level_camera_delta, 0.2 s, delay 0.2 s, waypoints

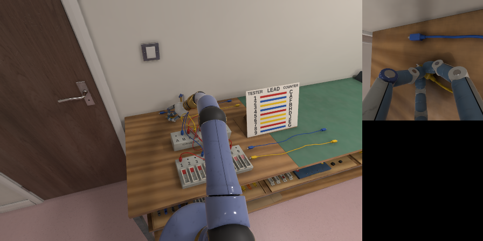R -73 686 753, -69 70 21, 67 72 -20, 2, tips 0 -3 141, 11 2 145, -12 3 145. Base. Head -15 44. Camera 1509, 0 69 72, 100 0 0

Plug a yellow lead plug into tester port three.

R500470500500501500511t500511492i473488480m528489480 B500500500
